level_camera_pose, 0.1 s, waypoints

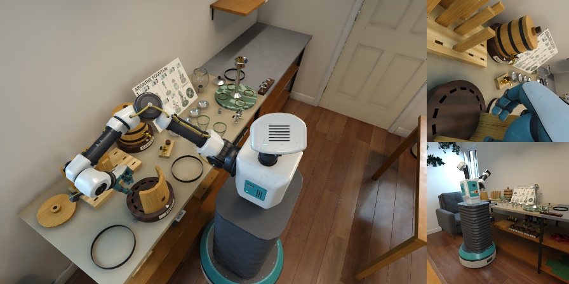R -310 830 515, 44 89 7, -29 7 95, 33, tips 16 23 124, 22 71 125, 5 70 125, -10 40 66, -22 39 60. Base. Camera 1857, 2 74 68, 100 -3 0
R422708379544589507471507595033t500500500i500500500m500500500r500500500l500500500 B500500500

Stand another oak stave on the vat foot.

R415708381542590510463507593034t499499500i501501501m500501500l500500499
